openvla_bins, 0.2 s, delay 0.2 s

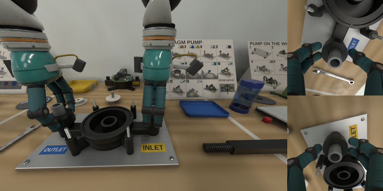R 25 44 245, -1 90 43, -16 43 -89, 53, tips 0 -36 146, 12 34 146, -12 35 147. L -207 50 240, 2 91 42, 32 39 -86, 54, tips 0 36 146, 12 -35 147, -12 -35 146. Base. Head 0 25. Camera 213, 0 -91 -42

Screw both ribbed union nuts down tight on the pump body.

128 128 128 128 51 91 108 128 128 128 128 128 128 128 128 128 128 128 128 127 50 93 109 128 128 128 128 128 128 128 128 128 128 128 128 128 128
